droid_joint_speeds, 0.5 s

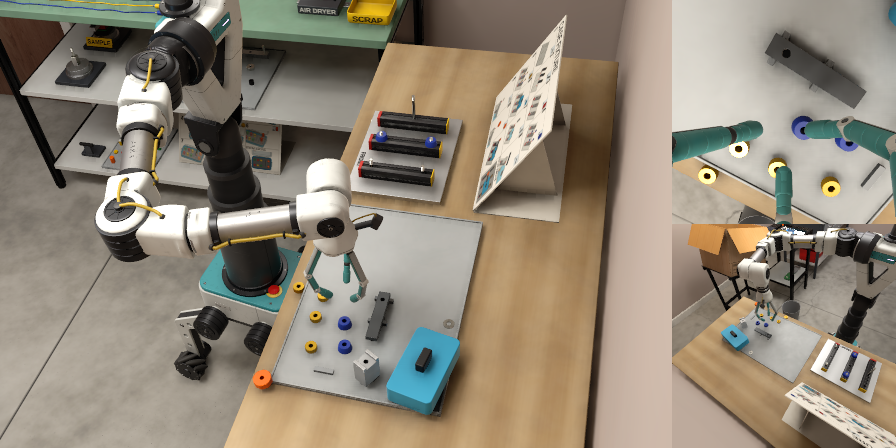R joints 82 69 -78 96 -93 94 -73, 500 -369 90, 0 0 -100, 16 -99 0, 42, tips 0 -28 200, 24 14 199, -24 14 199. Torso joints 357. Base. Camera 1021 -1274 1375, -34 60 -72, 91 40 -9

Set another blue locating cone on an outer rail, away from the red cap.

[-0.03, 0.03, -0.08, -0.06, 0.00, -0.13, -0.09, 0.76, 0.000, 0.000, 0.000, 0.000, 0.000, 0.000, 0.000, 0.000, 0.000, -0.003, 0.000, 0.000, 0.000]
